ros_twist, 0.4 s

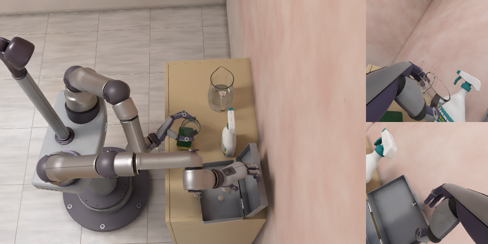R 779 -197 256, 45 -7 -89, 71 63 31, 66, tips 17 11 136, 26 92 138, 5 93 138, -16 94 134. L 550 44 152, 97 10 -23, 3 -95 -30, 68, tips 16 -6 137, 26 -90 138, 5 -90 138, -15 -90 134. Camera 678 -690 1735, -9 43 -90, 99 13 -4

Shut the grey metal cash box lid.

right_twist: {linear: {x: 0.044, y: 0.080, z: -0.003}, angular: {x: 0.59, y: 0.06, z: -0.37}}
right_gripper: {position: 0.066}
right_thumb: {thumb_x: 0.000, thumb_y: 0.000, thumb_z: 0.000}
right_index: {index_x: 0.000, index_y: 0.000, index_z: 0.000}
right_middle: {middle_x: 0.000, middle_y: 0.000, middle_z: 0.000}
right_ring: {ring_x: 0.000, ring_y: 0.000, ring_z: 0.000}
left_twist: {linear: {x: 0.000, y: 0.002, z: 0.000}, angular: {x: -0.02, y: -0.01, z: 0.00}}
left_gripper: {position: 0.053}
left_thumb: {thumb_x: 0.002, thumb_y: 0.000, thumb_z: 0.000}
left_index: {index_x: 0.000, index_y: 0.000, index_z: 0.000}
left_middle: {middle_x: 0.000, middle_y: 0.000, middle_z: 0.000}
left_ring: {ring_x: 0.000, ring_y: 0.000, ring_z: 0.000}
